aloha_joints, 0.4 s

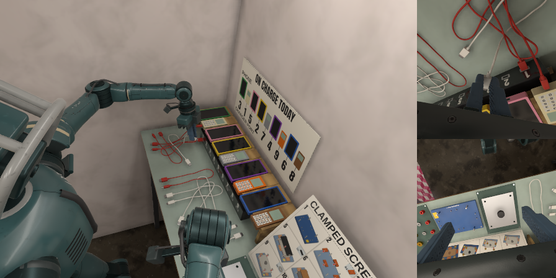R joints 125 53 -99 117 -62 98 -116, 362 -207 267, 0 0 -100, 0 100 0, 110. L joints 82 62 -79 79 92 -81 -29, 540 396 107, 17 -16 -97, 70 71 0, 11. Torso joints 377. Base. Camera 257 -405 866, 30 68 -67, 94 -33 9
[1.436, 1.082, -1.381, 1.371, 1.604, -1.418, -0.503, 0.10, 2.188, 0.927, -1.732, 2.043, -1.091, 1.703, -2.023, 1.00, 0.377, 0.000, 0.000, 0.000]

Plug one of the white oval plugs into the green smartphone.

[1.460, 1.132, -1.348, 1.217, 1.540, -1.442, -0.257, 0.00, 2.188, 0.927, -1.732, 2.043, -1.090, 1.703, -2.024, 1.00, 0.377, 0.000, 0.000, 0.000]
